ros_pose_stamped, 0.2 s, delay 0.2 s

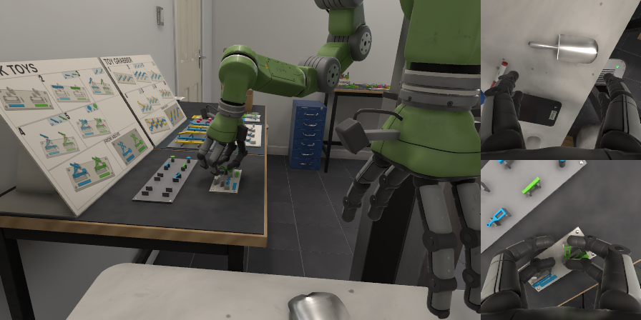R 417 -36 820, 13 -15 -98, -77 -64 0, 17, tips 18 -16 131, 18 16 131, -18 14 125, -18 -17 130. L 289 443 918, 0 0 -100, 0 -100 0, 126, tips 18 74 147, 18 -74 147, -18 -74 147, -18 74 147. Base. Camera 514 688 1108, -19 -92 -34, -98 19 4
right_pose: {position: {x: 0.4169, y: -0.0357, z: 0.8199}, orientation: {x: 0.900, y: -0.425, z: 0.091, w: 0.041}}
right_gripper: {position: 0.0168}
right_thumb: {thumb_x: 0.0184, thumb_y: -0.0163, thumb_z: 0.1307}
right_index: {index_x: 0.0184, index_y: 0.0165, index_z: 0.1309}
right_middle: {middle_x: -0.0184, middle_y: 0.0139, middle_z: 0.1253}
right_ring: {ring_x: -0.0184, ring_y: -0.0167, ring_z: 0.1303}
left_pose: {position: {x: 0.2886, y: 0.4427, z: 0.9176}, orientation: {x: 1.000, y: 0.000, z: 0.000, w: 0.000}}
left_gripper: {position: 0.1261}
left_thumb: {thumb_x: 0.0184, thumb_y: 0.0740, thumb_z: 0.1466}
left_index: {index_x: 0.0184, index_y: -0.0741, index_z: 0.1465}
left_middle: {middle_x: -0.0184, middle_y: -0.0741, middle_z: 0.1465}
left_ring: {ring_x: -0.0184, ring_y: 0.0741, ring_z: 0.1465}
base: {forward: 0.0000, left: 0.0000, turn_left: 0.000}

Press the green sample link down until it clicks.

right_pose: {position: {x: 0.4165, y: -0.0366, z: 0.8125}, orientation: {x: 0.899, y: -0.426, z: 0.094, w: 0.045}}
right_gripper: {position: 0.0166}
right_thumb: {thumb_x: 0.0184, thumb_y: -0.0169, thumb_z: 0.1307}
right_index: {index_x: 0.0184, index_y: 0.0164, index_z: 0.1309}
right_middle: {middle_x: -0.0184, middle_y: 0.0206, middle_z: 0.1360}
right_ring: {ring_x: -0.0184, ring_y: -0.0168, ring_z: 0.1302}
left_pose: {position: {x: 0.2894, y: 0.4429, z: 0.9174}, orientation: {x: 1.000, y: 0.000, z: 0.000, w: 0.000}}
base: {forward: 0.0000, left: 0.0001, turn_left: 0.000}
